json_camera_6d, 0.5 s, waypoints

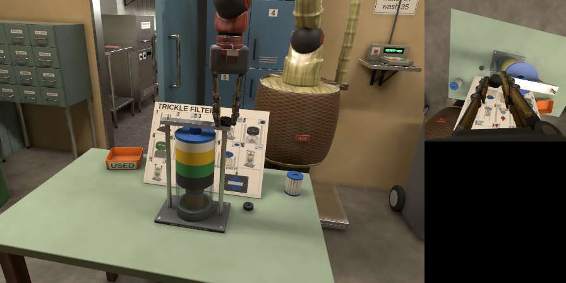R 35 -64 774, -4 91 41, -100 -1 -8, 30. Camera 572, 4 -92 -40
{"arm": {"position": [0.035, -0.064, 0.774], "rotation": [0.067, 0.407, -0.911, -0.997, -0.005, -0.076], "gripper": 0.030}}

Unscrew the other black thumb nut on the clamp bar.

{"arm": {"position": [0.035, -0.064, 0.774], "rotation": [0.911, 0.196, -0.363, -0.411, 0.352, -0.841], "gripper": 0.020}}
